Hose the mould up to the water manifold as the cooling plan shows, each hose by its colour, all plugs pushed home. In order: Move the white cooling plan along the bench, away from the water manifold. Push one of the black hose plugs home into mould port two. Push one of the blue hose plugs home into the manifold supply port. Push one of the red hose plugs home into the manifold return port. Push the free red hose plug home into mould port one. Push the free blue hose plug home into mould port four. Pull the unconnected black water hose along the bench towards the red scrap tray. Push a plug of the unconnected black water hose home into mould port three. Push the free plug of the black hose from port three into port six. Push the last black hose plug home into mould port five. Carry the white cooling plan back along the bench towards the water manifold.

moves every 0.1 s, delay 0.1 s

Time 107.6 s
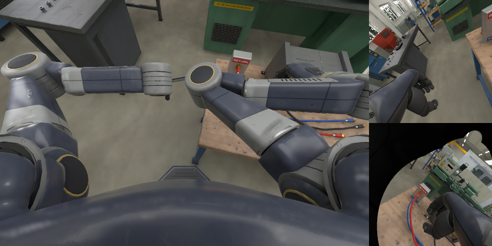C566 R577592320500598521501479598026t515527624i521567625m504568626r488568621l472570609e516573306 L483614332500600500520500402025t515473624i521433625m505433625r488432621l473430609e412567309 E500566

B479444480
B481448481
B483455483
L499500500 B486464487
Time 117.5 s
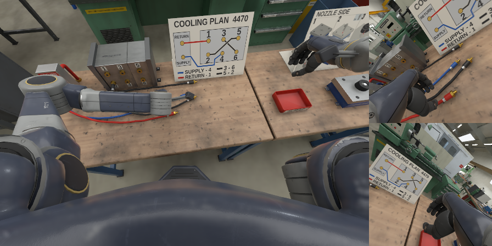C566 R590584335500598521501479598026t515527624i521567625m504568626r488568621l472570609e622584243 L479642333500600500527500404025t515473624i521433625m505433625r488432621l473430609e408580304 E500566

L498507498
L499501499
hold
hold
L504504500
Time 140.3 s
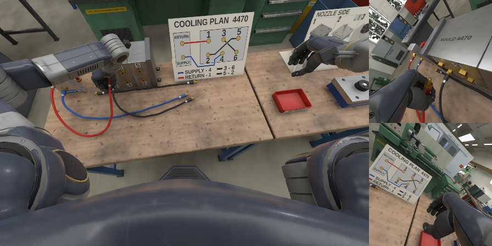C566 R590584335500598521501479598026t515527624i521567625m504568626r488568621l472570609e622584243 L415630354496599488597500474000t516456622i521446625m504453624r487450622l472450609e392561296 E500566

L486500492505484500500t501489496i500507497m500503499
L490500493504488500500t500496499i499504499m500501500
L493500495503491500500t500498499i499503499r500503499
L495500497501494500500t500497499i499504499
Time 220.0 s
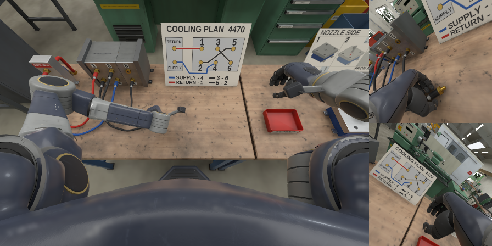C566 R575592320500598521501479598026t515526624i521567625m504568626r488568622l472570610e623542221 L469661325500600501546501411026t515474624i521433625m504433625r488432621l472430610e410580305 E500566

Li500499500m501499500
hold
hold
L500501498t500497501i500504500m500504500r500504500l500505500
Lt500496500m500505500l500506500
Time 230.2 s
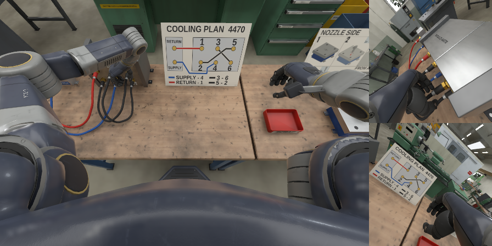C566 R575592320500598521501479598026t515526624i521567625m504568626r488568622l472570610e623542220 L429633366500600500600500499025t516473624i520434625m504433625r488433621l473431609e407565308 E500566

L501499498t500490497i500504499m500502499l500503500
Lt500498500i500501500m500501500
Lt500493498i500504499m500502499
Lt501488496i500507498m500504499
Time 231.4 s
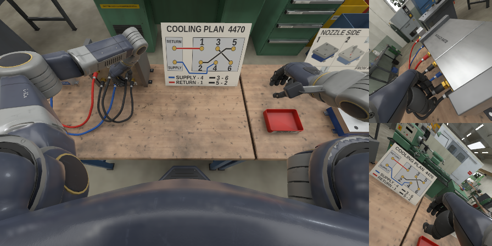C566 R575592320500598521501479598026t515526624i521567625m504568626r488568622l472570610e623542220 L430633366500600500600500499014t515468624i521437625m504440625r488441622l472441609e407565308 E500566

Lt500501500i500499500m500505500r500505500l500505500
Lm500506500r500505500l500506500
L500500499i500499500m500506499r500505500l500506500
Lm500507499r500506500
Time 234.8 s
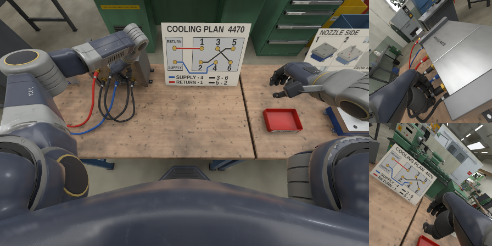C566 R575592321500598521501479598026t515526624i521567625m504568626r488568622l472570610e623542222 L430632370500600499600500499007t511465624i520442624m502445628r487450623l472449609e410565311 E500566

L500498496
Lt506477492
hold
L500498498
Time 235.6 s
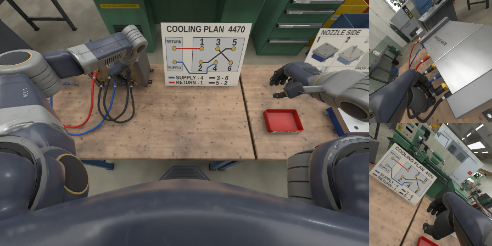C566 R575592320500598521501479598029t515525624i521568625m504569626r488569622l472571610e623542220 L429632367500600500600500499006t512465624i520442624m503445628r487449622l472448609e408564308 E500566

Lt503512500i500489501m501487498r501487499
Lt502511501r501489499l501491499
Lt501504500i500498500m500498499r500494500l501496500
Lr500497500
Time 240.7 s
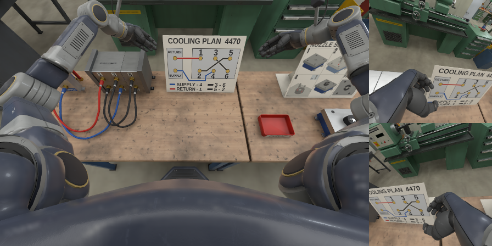C566 R588608383425565487516537592030t515525624i521569625m504569626r488570622l472571610e614566286 L466606391575565487516464408030t515476624i521431625m504431625r488430621l473428609e401575300 E500566

B529503498
B537504498
B542505499
L499501501500501500500 B542504499
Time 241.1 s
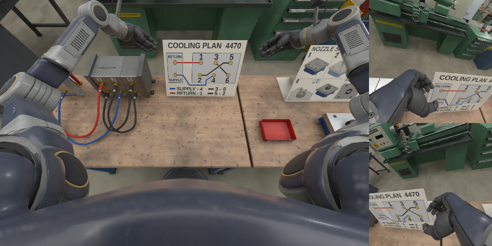C566 R588608384425565488516536592030t515525624i521569625m504569626r488570622l472571610e614566289 L466606392575565488516464408030t515476624i521431625m504431625r488430621l473428609e401575302 E500566

B537504498
B528503498
B517502499
hold
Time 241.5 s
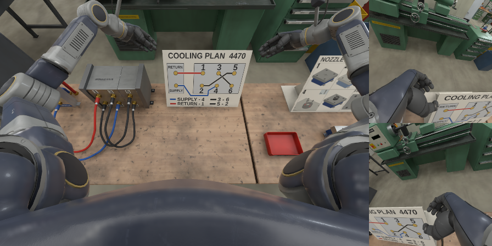C566 R589609382425565487516537591030t515525624i521569625m504569626r488570622l472571610e615565284 L466607389575565487515463408030t515476624i521431625m504431625r488430621l473428609e401575297 E500566

hold
hold
hold
hold
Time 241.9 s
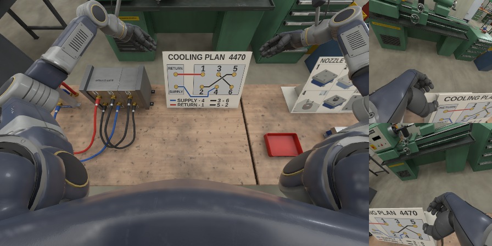C566 R589608382425565488516536592030t515525624i521569625m504569626r488570622l472571610e615566286 L466606390575565487515464408030t515476624i521431625m504431625r488430621l473428609e400575300 E500566

hold
hold
hold
hold
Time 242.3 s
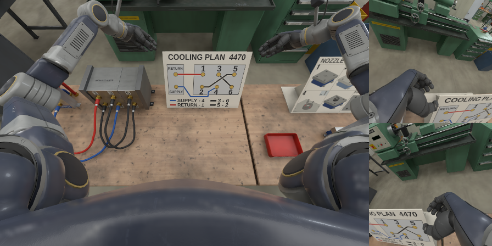C566 R588609383425565487516537592030t515525624i521569625m504569626r488570622l472571610e614566286 L466607390575565487515464408030t515476624i521431625m504431625r488430621l473428609e401575299 E500566

hold
R496505501 L502505497
R492512504 L505512496
R490517504 L507517494
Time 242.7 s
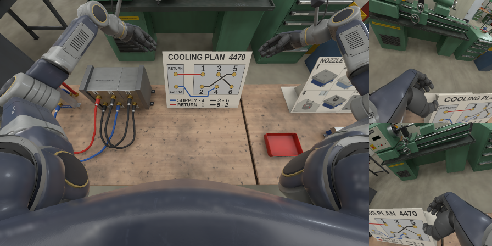C566 R588609383425565487516537592030t515525624i521569625m504569626r488570622l472571610e614566287 L467607390575565487515464408030t515476624i521431625m504431625r488430621l473428609e401575300 E500566

R489518504 L508520492
R488518502 L511523491
R487517500 L514524490
R484515496 L517520490e505509500
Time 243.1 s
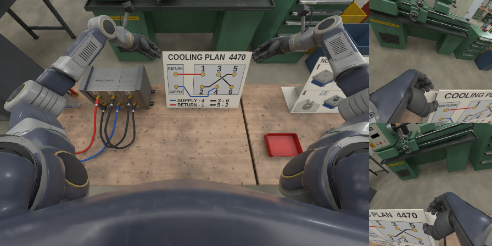C566 R584617385425565487516537592030t515525624i521569625m504569626r488570622l472571610e612570288 L471616387575565487515464408030t515476624i521431625m504431625r488430621l473428609e402581298 E500566

R482514494 L518516490e504505501
R484512493 L516512491
R486510492t500504500i500497500m500495500r500496500l501496500e501503497 L513510493t500496500i500503500m500504500r500503500l500504500
R489506494t500505500i500496500r500495500 L510507494i500504500m500505500r500504500l500505500
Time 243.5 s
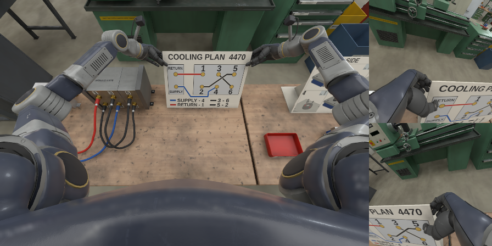C566 R578623384425565487516537592030t515525624i521569625m504569626r488570622l472571610e612574287 L477623384575565487515464408030t515476624i521431625m504431625r488430621l473428609e403584297 E500566

R491504496i500496500 L507505495t500496500i500504500r500504500
R495502497t501507498m500498499 L503502497t500496500i500501500m500501500
Rt500501500 Lt501487497i500506499m500503499
Rt500506498i500497499m500498499 Lt500497500i500502500m500501500
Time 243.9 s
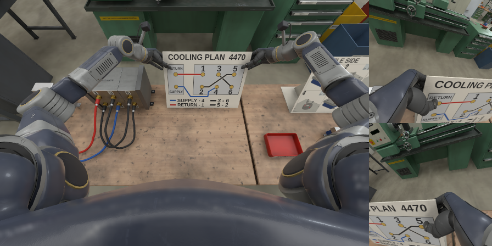C566 R573626382425565487516537592019t515530624i521565625m504564625r488565622l473568610e612575286 L481626382575565487515464408021t515471624i521435625m504435625r488434621l472433609e404585297 E500566

Rt500499501i500498500m500498500r500497500l500496500 Lt501492498i500505499m500504499r500506500l500506500
Rt500501501i500497501m500496501r500495500l500495500 Lt500501502i500503501m500504501r500504500l500505500
Rr500495500l500494500 Lt500500501r500504500l500505500
Rt500503500i500495500m500495500r500495500l500494500 Lt499500501i500503500m500504500r500504500l500505500
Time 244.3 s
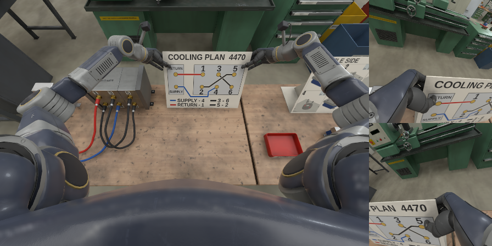C566 R573626382425565487516537592015t515532624i521562625m504562625r488562622l473564610e612575286 L481626383575565487515464408008t516463623i521440625m504439625r488439621l472437609e404585297 E500566

Rt500504500i500494500m500494500r500495500l500494500 Lt500497500i500506500m500506500l500505500
Rt500504500i500494500m500495500r500495500l500494499 Lt500496500r500504500l500505500
Rt500504500i500494500m500495500r500495500l500494499 Lt500496500i500505500m500505500r500504500l500505500
Rt500504500i500494499m500495499r500495500 Lt500496500i500505499m500505499r500504500l500504500
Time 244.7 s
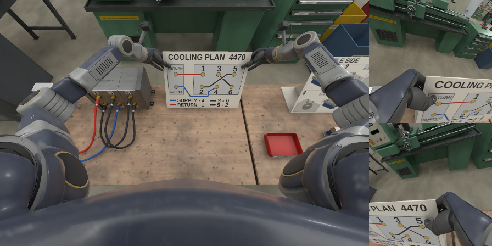C566 R573626382425565487516537592005t515536624i521556626m504555626r488556622l473557609e612575286 L481626383575565487515464408002t515462624i521445626m504445626r488443621l472443609e404585297 E500566

R499499498t500504500l500498500 Lt501492497i500505498m500503498r500508500l500505500
Rt500507497i499496498m500498499r500498499l500496500 Lt502481492i499510496m501505497
Rt502519492i499490496m501496498r500496498 Lt504470485i498515493m501507496r501504498
Rt504529486i498485493m501493496r501495498 Lr501507497
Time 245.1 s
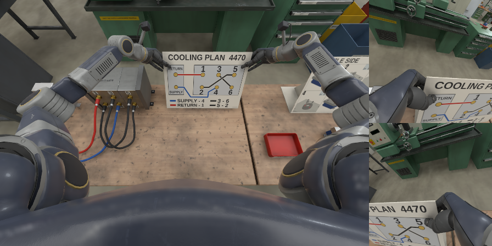C566 R573626382425565487516537592000t515537625i521552626m504552626r487553622l472552609e612575285 L481626382575565487515464408000t515461624i521447625m504447625r487447623l472449609e404585297 E500566

Rt504529486i498484493m501492496r501495498 Lt504471486i500516493m500508496l500501500
Lr501506497
Ri502483493m500492496 Lr502507497
hold
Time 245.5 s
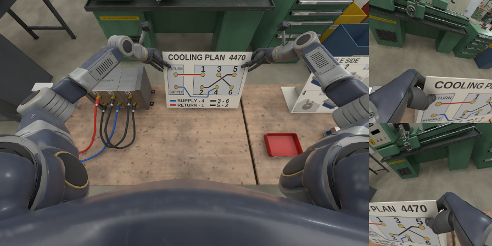C566 R573626382425565487516536592000t515540624i518552625m505552625r487553622l472549609e612575286 L481626382575565487515464408000t515460624i521448625m503447625r487447623l472450609e404585297 E500566

hold
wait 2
R500496499 L500495499
R500491498 L500490498
R500484496 L499484496
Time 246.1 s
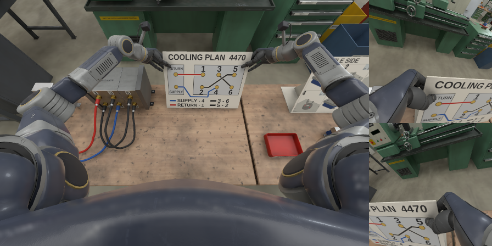C566 R573626382425565487516537592000t515540624i517551625m503552625r487552622l472549609e612575286 L482626382575565487515464408000t516460624i522448625m503447625r488447623l472450609e404585297 E500566

R499478492 L499480492
R499475483t503528487i503482492 L499477483
R499475473e516488479 L499476473e485491491
R499475463e519487470 L499475463e481491486
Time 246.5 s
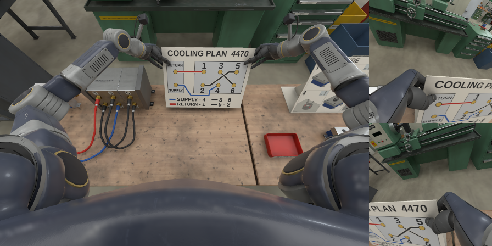C566 R573618378425565487516536592000t515540624i517552625m503552625r487552622l472549609e616572281 L481618379575565487515464408000t516460624i522448625m503447625r488447623l472450609e401583296 E500566

R499474457e518488465 L499474457t502472486r501507496e480492483
R500474454i501483492r501495497e516488463 L500474454e481493481
R500474454e513488462 L500475454e483493482
R499474454e510488462 L499475455e484492482
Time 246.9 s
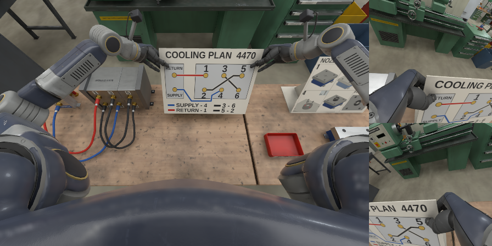C566 R573607362425565488517536592000t515540624i518552626m503552625r487552622l472549609e624566266 L481607362575565488516464408000t516460624i522448625m503447625r488447622l472450609e392579288 E500566

R499474455e508488462 L499475455e486491483
R500475458i502482492r501496498e505489464 L499476457e489491485
R500477461e502490467 L500478460e490491487
R500481466e500492471 L500481466e492492489
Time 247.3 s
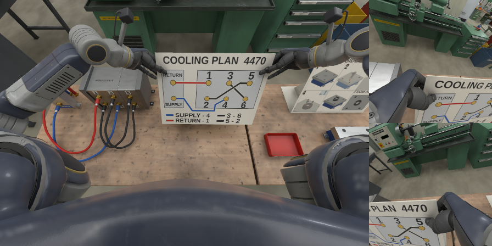C566 R573596343425565488517536592000t515540624i519552625m503552625r488552622l472549609e628561248 L481597343575565488516465408000t516460624i522447625m503447625r488447622l472450609e385575280 E500566

R500484472i498486494r500496498e499494476 L500484472e494493492
R499487479e499496483 L499488479e496494494
R499491485e499497488 L499491484
R499495491 L500495491
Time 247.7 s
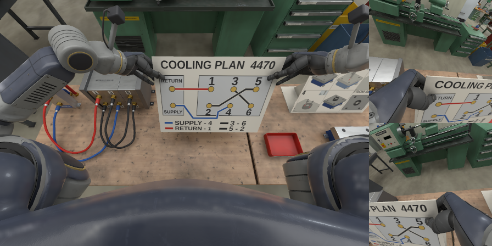C566 R573590332425565488517536592000t515540624i524552626m503552625r487553622l472549609e627558237 L481590332575565488516465408000t516460624i522448625m503447625r488447622l472450609e382573276 E500566

hold
hold
hold
hold
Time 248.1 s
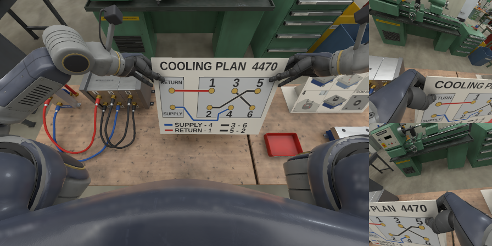C566 R573589329425565488517537592000t515540624i525552626m503552625r487553622l472549609e627558235 L481589329575565487515464408000t516460624i522448625m503447625r488447622l472450609e381572275 E500566

hold
L499499498 B499503500
B496508500
Lm501507497r501508496 B493514500
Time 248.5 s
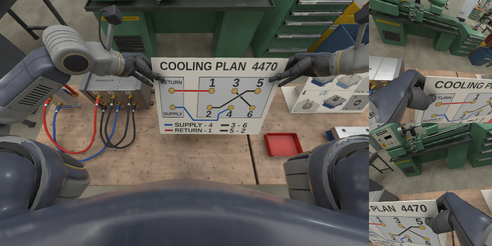C566 R573589329425565487516537592000t515540624i525552626m503552625r487553622l472549609e627558235 L481589329575565487515464408000t516460624i522448625m503447625r488447622l472450609e381572275 E500566

B491520500
Rt503527487i495485493r501495498 B488526500
B486531500
B483536500
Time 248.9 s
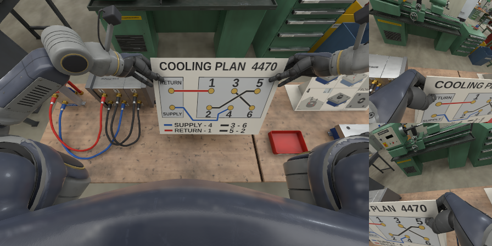C566 R573589328425565487516537592000t515540624i525552626m503552625r487553622l472549609e626558235 L481589329575565487515464408000t516460624i522448625m504447625r488447622l472450609e380572274 E500566

B481541500
B479546500
B478549500
Rt504528487i494484493 B476553500
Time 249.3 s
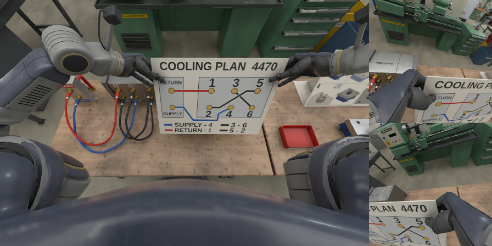C566 R573589329425565487516537592000t515540624i525551626m503552625r487553622l472549609e626558235 L481589329575565487515464408000t516460624i522448625m504447625r488447622l472450609e380572275 E500566

B474557500
B472560500
Ri494483492 B471562500
L499499498 B470563500
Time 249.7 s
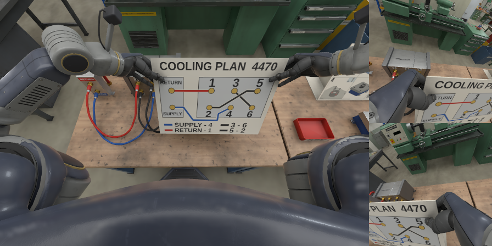C566 R573589329425565487516537592000t516540624i525551626m503552625r487553622l472549609e627558235 L481589329575565487515464408000t516460624i522448625m504447625r488447622l472450609e381572275 E500566

B470565500
R500499499 B470566500
B470567500
B470566500
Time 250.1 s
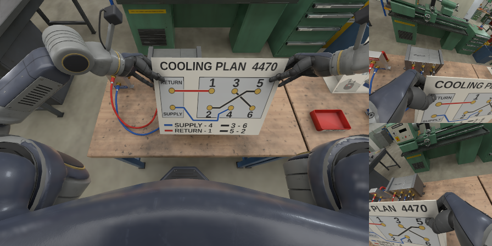C566 R573589329425565487516537592000t515540624i521552626m503552625r487553622l472549609e627558235 L481589329575565487515464408000t516459624i522447625m504447625r488447622l472450609e381572275 E500566

B470565499
B470564499
B471563500
Li497517492r501509495 B472560500
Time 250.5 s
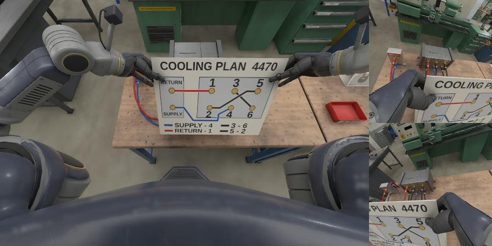C566 R573589329425565487516537592000t515540624i521552626m503552625r487553622l472549609e628558235 L481589329575565487515464408000t516459624i522447625m504447625r488447622l472450609e381572275 E500566

B473557500
B475554500
B477551500
L501499499499500501500 B479547500
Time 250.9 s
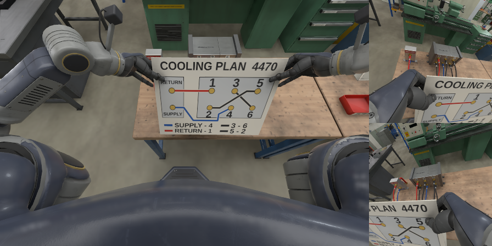C566 R573588329425565487516537592000t515540624i521552626m503552625r487553622l472549609e628558235 L481589329575565487515464408000t516460624i523448625m504447625r488448622l472450609e382572276 E500566

B480542500
Rt506527487i498482491r501494497 B482537500
B485532500
B488527500
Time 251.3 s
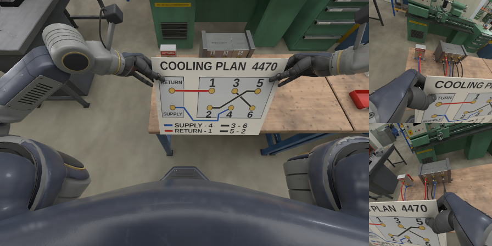C566 R573588329425565487516537592000t515540624i521552626m503552625r487553622l472549609e626558234 L482589329575565486515463408000t516460624i523448625m504447625r488447622l472450609e380572275 E500566

B490522500
B493516500
B496510500
hold
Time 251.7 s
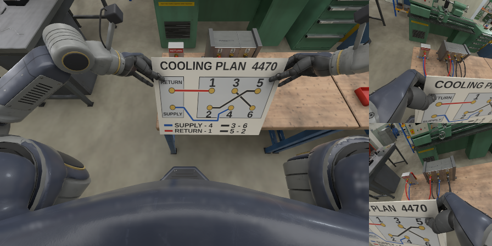C566 R573588329425565487516537592000t515540624i522552626m503552625r487552621l472549609e628558236 L482589330575565486515464408000t516460624i523448625m504447625r488447622l472450609e382572276 E500566

hold
hold
hold
hold
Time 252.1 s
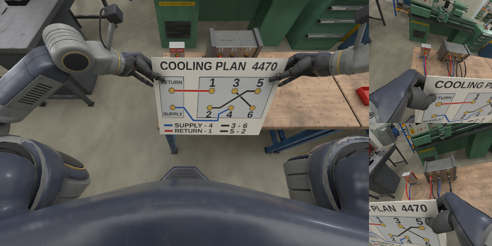C566 R573589329425565487516537592000t515540624i522552626m503552625r487552621l472549609e627558235 L481589329575565486515463408000t516460624i523448625m504447625r488447622l472450609e381572276 E500566

hold
hold
hold
hold
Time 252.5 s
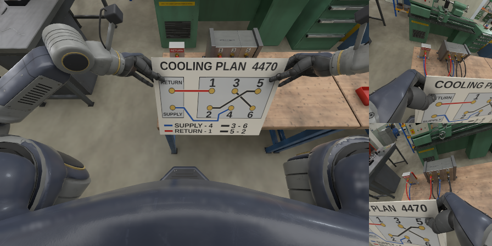C566 R573589329425565487516537592000t515540624i522552626m503552625r487552621l472549609e627558235 L481589329575565486515464408000t516460624i523448625m504447625r488447622l472450609e381572276 E500566

R500505499 L499505498
R498511499 L498511497
R497517499501499500500 L497517497501499500500
R497522499 L496522497501498500500t503473487i497518491m501506497r501509495
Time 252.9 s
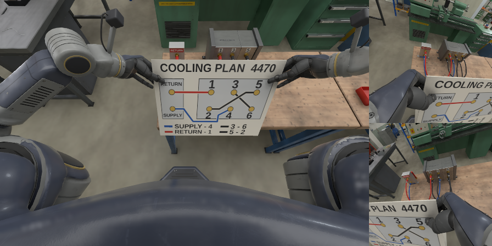C566 R573590329425565487516537592000t515540624i522552626m503552625r487552621l472549609e627559235 L481590329575565486515463408000t516460624i523448625m504447625r488447622l472450609e381573274 E500566

R496528500501499500500e498514501 L496528496501498501500e500518486
R496533500501499499500e498516501 L496533495501498501500i498517492e500519482
R496536500502499499500e497520501 L495537495501498500500i501515494e501521477
R496538501502499500500e496521501 L495538495501498500500e503521476
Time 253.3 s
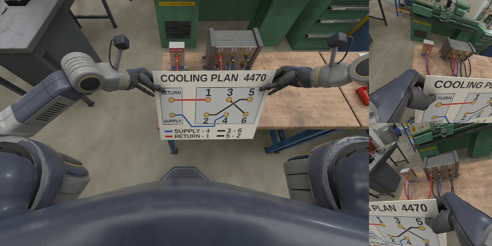C566 R572603329425565487514535592000t515540624i522552626m503552625r487552621l472549609e626566235 L480603328575565489517465408000t515460624i519447625m504447625r488448621l472450609e381582268 E500566

R496535500501499500500 L495535495502498501500i498517492e504519478
R496530500501499499500 L496530495i496518491m500506498e504515482
R497524500 L496525496501498501500e503511486
R498519500501500499500 L497520497i499517492
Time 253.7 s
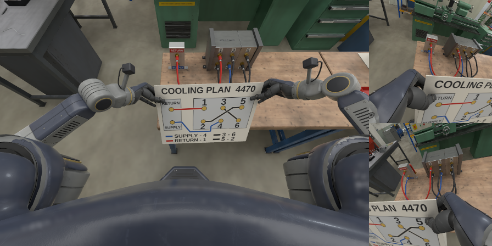C566 R570619330425565486512533594000t515540624i522552626m503552625r487552621l472549609e624575236 L478619326575566492519467407000t516460624i521447626m504447625r488448621l472450609e383590258 E500566

R498513499 L498513498i496518491
R499508500500500500500 L498508499i498517492m501506497
R500503503501500500500 L498503503500499500500i501515494
R499500507 L499501507t502473487i497517492
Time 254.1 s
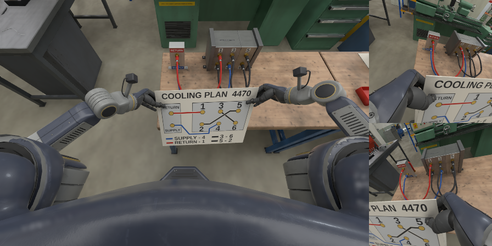C566 R569626330426566486512533594000t515540624i522552626m503552625r487552621l472549609e623579236 L478625326575566493520468407000t516460624i522448626m504448626r488448621l472450609e384593254 E500566

R500499511 L499499510501500500500i496519490m500505497r501508495
R500499513501500500500 L499499513502500500500i497518491
R500499515502500500500 L499499515i498517492
R501499516502501500500i497481491m501492495r501496498 L499499516502499501500t503473487i501515493r501507496
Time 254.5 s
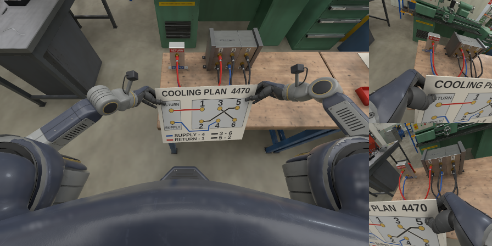C566 R569626335426566487511531594000t516540624i522552626m503552625r487552621l472549609e623580240 L477626331575566495520469407000t515460624i519447625m505447626r488448621l472450609e385593257 E500566

R500500516502501500500e500500515 L499499516502499501500
R500500516503501500500e500500515 L499499516502500500500i497519491
R500499515 L499499515502500500500
R500499513502500499500 L499499513502499500500
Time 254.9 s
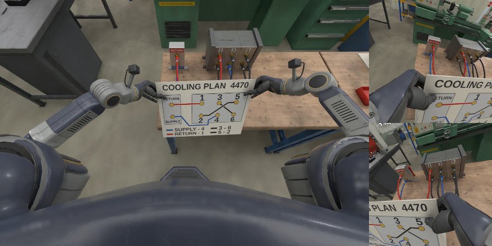C566 R569626342425566489511529595000t516540624i522552626m503552625r488552621l472549609e623581246 L477626338575566496520471406000t516459624i523447626m505447626r488448620l472450609e386593262 E500566

R500500508 L499500508i500516493r501506496
hold
R501499499501501500500 Li503514494r501506497
Ri497480490m501493497r500498499 L499499498501500501500m500506497r500505497
